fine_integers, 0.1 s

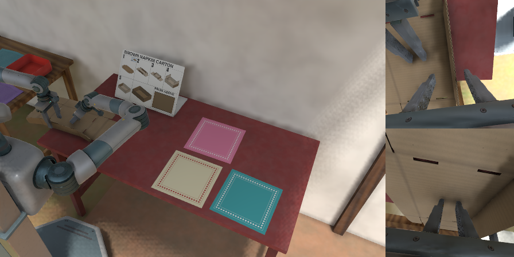R 579 120 819, 0 64 -77, -100 -1 0, 29. L 494 177 862, 3 0 -100, -100 0 -3, 70. Base. Camera -519 -985 2158, 67 23 -70, 34 -94 2
57943,11979,81943,-18286,18161,6546,2854,49433,17694,86150,-22036,22133,-317,7002,0,0,0

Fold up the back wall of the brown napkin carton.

57831,12260,80508,-18376,18240,6507,2829,49756,17908,87723,-22077,22270,-205,7002,-13,-1,2
